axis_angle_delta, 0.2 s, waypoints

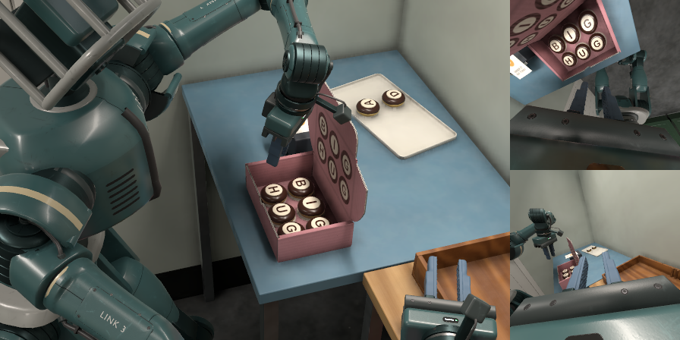R 624 -151 1124, -2 100 0, 100 2 1, 28. L 337 158 1036, -23 6 -97, -26 -97 0, 27. Base. Camera 519 -867 1877, -16 75 -65, 98 20 -1

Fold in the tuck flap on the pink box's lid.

right position: -0.1 0.1 0.2; rotation: -0.41 -0.91 0.04 0.1
left position: -0.1 0.0 0.0; rotation: -0.94 -0.11 0.33 0.2
base: -4.6 -1.5 10.5
